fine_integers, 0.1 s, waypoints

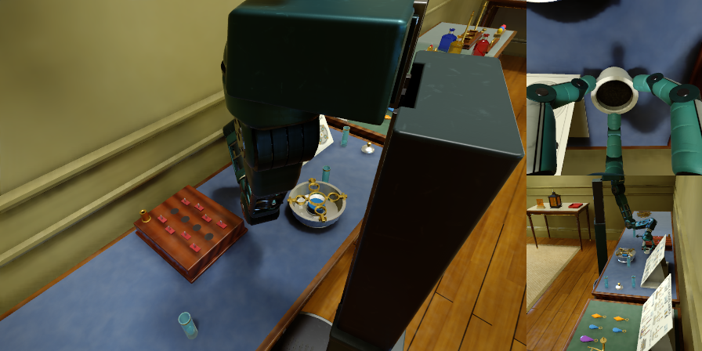R 304 -349 89, 0 0 -100, 72 70 0, 51, tips 0 -33 152, 29 17 152, -30 17 152. Base. Camera -72 323 788, 36 -66 -66, -89 -45 -4
30401,-34856,8874,-12186,-28951,-79,5091,0,-3286,15205,2903,1676,15226,-3021,1744,15218,0,0,0

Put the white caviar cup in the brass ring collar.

25046,-35327,13799,-10727,-29435,37,3638,0,-1706,14696,900,532,14384,-897,546,14355,2,1,0
